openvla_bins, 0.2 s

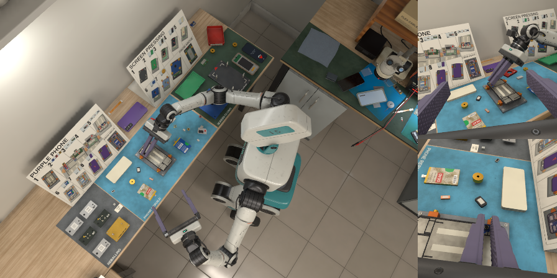R -315 71 1702, -49 76 42, -80 -58 12, 11. L -166 262 1451, -49 -75 45, 87 -47 17, 128. Base. Camera 2499, 8 -30 -95

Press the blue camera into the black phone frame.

130 129 130 126 127 130 0 128 128 128 128 128 128 255 128 128 128
